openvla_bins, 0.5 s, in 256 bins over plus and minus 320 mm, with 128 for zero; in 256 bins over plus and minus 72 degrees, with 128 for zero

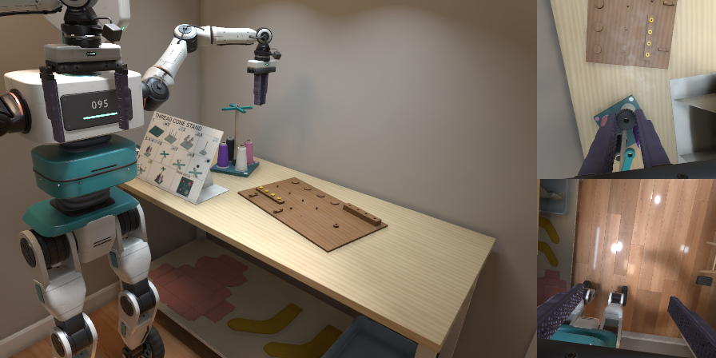R -361 -103 810, -6 92 39, -63 27 -73, 128. L -36 -326 1647, -6 92 39, -62 27 -74, 27. Base. Camera 701, 6 -92 -39

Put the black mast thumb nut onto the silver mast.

128 128 128 128 128 128 255 128 128 128 128 128 128 0 84 128 129
